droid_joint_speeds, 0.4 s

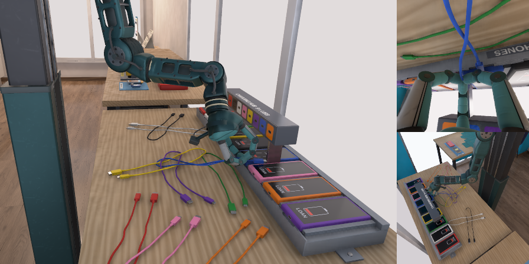R joints 33 3 86 -33 -74 -54, 414 -270 53, 53 -23 -82, 72 63 29, 0, tips 0 -8 137, 7 4 137, -4 3 137. Torso joints 825. Base. Camera 61 -925 412, 29 89 -36, 95 -30 4

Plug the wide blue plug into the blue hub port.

[0.01, -0.08, 0.21, 0.04, -0.09, -0.14, 1.00, 0.000, 0.000, 0.000, 0.000, 0.000, 0.000, 0.000, 0.000, 0.000, 0.000, 0.000, 0.000, 0.000]
